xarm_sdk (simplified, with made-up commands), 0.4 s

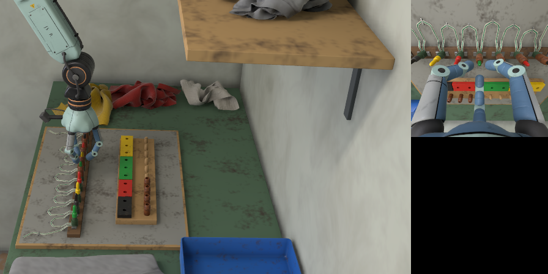R 449 -40 905, 1 0 -100, 51 86 0, 25, tips 0 -20 146, 18 10 146, -17 10 147. Base. Camera 556 -1575 1861, 13 86 -50, 99 -10 8
arm.set_servo_cartesian([449.0, -40.5, 905.2, 179.8, 0.7, 149.5])
arm.set_gripper_position(148)
arm.move_thumb(0.0, -20.2, 146.2)
arm.move_index(18.1, 10.0, 146.3)
arm.move_middle(-17.4, 10.4, 146.6)
base.move(0.0, 0.0, 0.0)

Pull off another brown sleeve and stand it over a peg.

arm.set_servo_cartesian([448.8, -40.3, 902.2, 179.9, 0.5, 149.5])
arm.move_thumb(0.0, -20.3, 146.2)
arm.move_index(17.7, 9.5, 146.3)
arm.move_middle(-17.2, 10.2, 146.1)
